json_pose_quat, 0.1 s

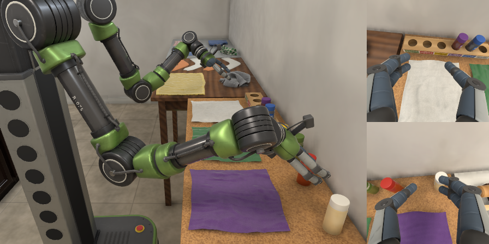R 696 -348 976, 77 -5 -64, -6 -100 0, 43, tips 0 -31 145, 12 30 147, -12 29 146. L 607 370 993, 77 -5 -64, -6 -100 0, 69, tips 0 43 146, 12 -43 146, -12 -43 146. Base. Camera 378 -862 1369, 1 89 -45, 100 -3 -2
{"right": {"position": [0.696, -0.348, 0.976], "rotation": [0.013, 0.905, -0.027, 0.424], "gripper": 0.043, "thumb": [0.000, -0.031, 0.145], "index": [0.012, 0.030, 0.147], "middle": [-0.012, 0.029, 0.146]}, "left": {"position": [0.607, 0.370, 0.993], "rotation": [0.013, 0.905, -0.028, 0.424], "gripper": 0.069, "thumb": [0.000, 0.043, 0.146], "index": [0.012, -0.043, 0.146], "middle": [-0.012, -0.043, 0.146]}, "base": [0.000, 0.000, 0.000]}

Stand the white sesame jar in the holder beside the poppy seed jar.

{"right": {"position": [0.694, -0.382, 0.958], "rotation": [0.015, 0.905, -0.028, 0.424], "gripper": 0.044, "middle": [-0.012, 0.030, 0.146]}, "left": {"gripper": 0.070, "thumb": [0.000, 0.044, 0.146], "index": [0.012, -0.043, 0.147], "middle": [-0.012, -0.043, 0.147]}}
